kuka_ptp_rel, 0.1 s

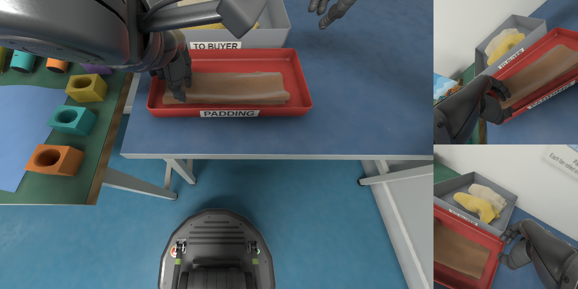R joints 137 53 -80 109 -92 84 -118, 560 -179 937, 0 21 -98, 100 1 0, 26, tips 15 26 124, 24 68 125, 6 67 125, -10 40 66, -21 39 60. L joints 142 33 -91 128 82 -89 96, 470 65 855, 1 -2 -100, -100 -1 -1, 19, tips 15 -30 124, 24 -64 125, 6 -64 125, -10 -40 66, -21 -39 59. Torso joints 66. Base. Head 0 45. Camera 256 -1 1085, 39 0 -92, 0 -100 0

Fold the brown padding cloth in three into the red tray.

R: PTP_REL {A1 0.49, A2 -0.28, A3 0.37, A4 -0.61, A5 0.48, A6 0.65, A7 -0.29}
R: GRIP(25.9)
L: PTP_REL {A1 -0.33, A2 -0.44, A3 -0.17, A4 0.50, A5 -0.41, A6 -0.02, A7 0.96}
L: GRIP(20.1)
